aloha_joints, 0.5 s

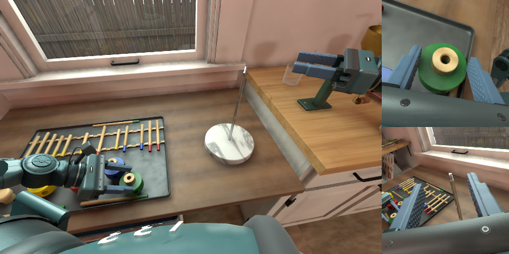R joints 104 46 -112 88 18 40 -103, 554 -68 376, 19 98 -7, 98 -19 0, 56. L joints 90 108 -137 126 139 -19 85, 283 298 74, 49 -63 -60, -79 -61 0, 60. Torso joints 424. Base. Head 21 45. Camera 105 29 554, 66 25 -71, 36 -93 0
[1.564, 1.885, -2.383, 2.201, 2.422, -0.332, 1.480, 0.55, 1.815, 0.811, -1.957, 1.540, 0.307, 0.702, -1.797, 0.51, 0.424, 0.000, 0.000, 0.000, 0.364, 0.786]

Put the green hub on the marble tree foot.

[1.559, 1.885, -2.378, 2.204, 2.419, -0.330, 1.485, 0.17, 1.815, 0.811, -1.957, 1.540, 0.307, 0.702, -1.797, 0.51, 0.424, 0.000, 0.000, 0.000, 0.361, 0.785]
